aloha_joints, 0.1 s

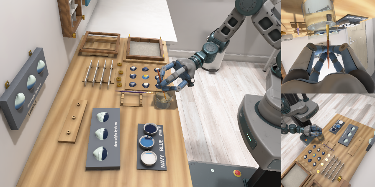R joints 109 -75 50 121 -70 -12 -109, 482 -105 121, 73 61 -30, -16 58 80, 13, tips 0 -15 157, 15 0 157, 0 17 157, -15 0 157. Torso joints 574. Base. Camera 563 621 670, 1 -77 -64, -99 -7 8
[1.909, -1.316, 0.869, 2.107, -1.217, -0.213, -1.901, 0.08, 0.000, -0.015, 0.157, 0.015, 0.000, 0.157, 0.000, 0.017, 0.157, -0.015, 0.000, 0.157, 0.574, 0.000, 0.000, 0.000]

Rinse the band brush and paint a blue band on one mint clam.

[1.863, -1.299, 0.874, 2.073, -1.203, -0.229, -1.863, 0.00, 0.000, -0.008, 0.153, 0.002, -0.004, 0.150, 0.002, 0.009, 0.153, -0.004, -0.004, 0.152, 0.574, 0.000, 0.000, 0.000]
